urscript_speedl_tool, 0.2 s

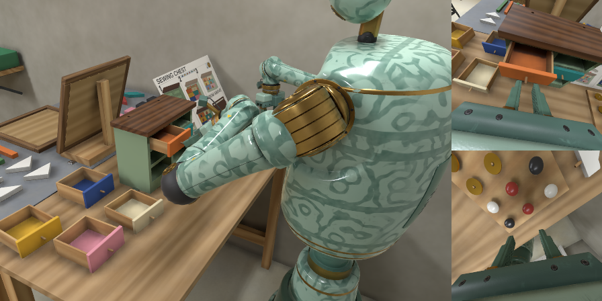R 201 598 1292, 5 99 -13, 81 3 59, 50. L -79 522 974, -69 64 34, 44 0 90, 22. Base. Camera 716, 2 49 87, 100 -5 0

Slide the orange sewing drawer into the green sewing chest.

speedl(in_tool([0.000, 0.000, 0.000, 0.00, 0.00, 0.00]), a=5) # right
rq_move(139) # right
speedl(in_tool([0.090, -0.007, 0.131, 0.00, 0.00, 0.00]), a=5) # left
rq_move(203) # left
set_base([0.000, 0.000, 0.00])
